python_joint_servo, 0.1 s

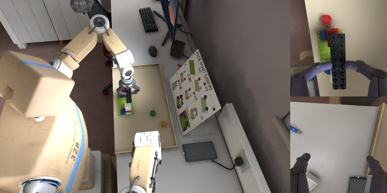R joints 105 12 -99 94 -83 12 82, 389 -123 153, 0 0 -100, 0 100 0, 126, tips 0 -74 146, 0 74 147. L joints 115 50 -125 123 -73 2 -24, 328 356 105, 1 8 -100, 100 -3 0, 25, tips 0 21 130, 0 -21 131. Torso joints 442. Base. Camera 333 -419 1110, 7 59 -80, 99 -12 -1
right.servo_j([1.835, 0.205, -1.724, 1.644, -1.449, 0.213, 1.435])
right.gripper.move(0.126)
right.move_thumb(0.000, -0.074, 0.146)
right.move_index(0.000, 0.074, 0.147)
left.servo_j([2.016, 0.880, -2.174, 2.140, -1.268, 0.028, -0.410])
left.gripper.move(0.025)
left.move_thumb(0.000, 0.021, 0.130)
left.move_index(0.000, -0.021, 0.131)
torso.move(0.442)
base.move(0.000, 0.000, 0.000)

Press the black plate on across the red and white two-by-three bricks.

right.servo_j([1.837, 0.205, -1.724, 1.644, -1.450, 0.214, 1.435])
left.servo_j([1.992, 0.891, -2.186, 2.170, -1.252, 0.001, -0.382])
left.gripper.move(0.010)
left.move_thumb(0.000, 0.014, 0.127)
left.move_index(0.000, -0.010, 0.126)
